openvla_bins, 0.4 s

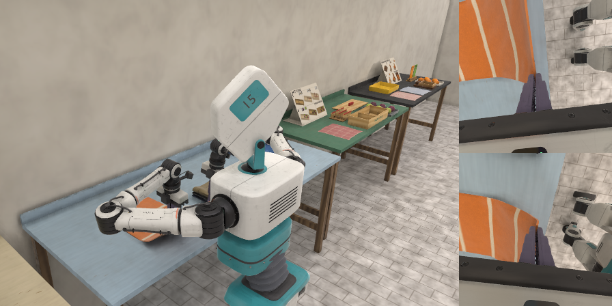R -80 209 1740, -15 91 39, 77 35 -53, 3. L -225 279 1572, -4 86 52, 77 35 -53, 3. Base. Camera 1880, 3 -91 -41

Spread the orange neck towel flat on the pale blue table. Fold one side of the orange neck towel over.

143 115 109 133 126 133 7 143 115 110 132 126 133 7 128 128 128
